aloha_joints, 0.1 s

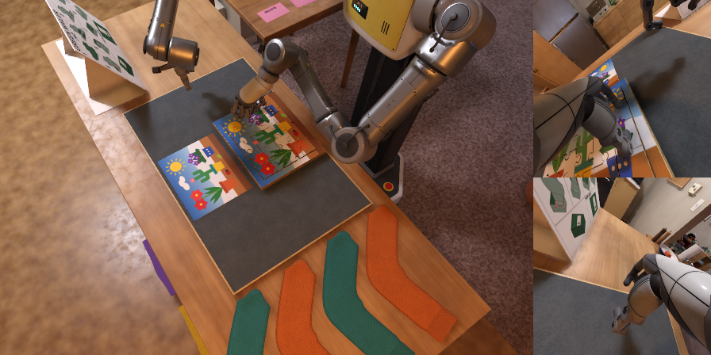R joints 80 50 -98 81 -99 97 -24, 593 -311 920, 0 0 -100, -32 -95 0, 29, tips 15 19 122, 16 82 123, 7 47 80, -11 43 71. L joints 41 7 -76 109 3 -107 90, 473 -109 876, 0 0 -100, -100 -5 0, 29, tips 14 -19 123, 16 -82 124, 7 -47 80, -11 -44 71. Torso joints 786. Base. Camera 883 606 1896, -27 -41 -87, -83 56 0
[0.708, 0.127, -1.323, 1.901, 0.047, -1.871, 1.569, 0.28, 0.014, -0.019, 0.123, 0.016, -0.082, 0.124, 0.007, -0.047, 0.080, -0.011, -0.044, 0.071, 1.402, 0.880, -1.704, 1.411, -1.736, 1.691, -0.413, 0.28, 0.015, 0.019, 0.122, 0.016, 0.082, 0.123, 0.007, 0.047, 0.080, -0.011, 0.043, 0.071, 0.786, 0.000, 0.000, 0.000]

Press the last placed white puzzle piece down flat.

[0.711, 0.126, -1.315, 1.912, 0.052, -1.884, 1.563, 0.29, 0.015, -0.019, 0.123, 0.016, -0.082, 0.124, 0.007, -0.047, 0.080, -0.011, -0.044, 0.071, 1.402, 0.880, -1.704, 1.411, -1.736, 1.691, -0.413, 0.29, 0.014, 0.019, 0.122, 0.016, 0.082, 0.123, 0.007, 0.047, 0.080, -0.011, 0.043, 0.071, 0.786, 0.000, 0.000, 0.000]
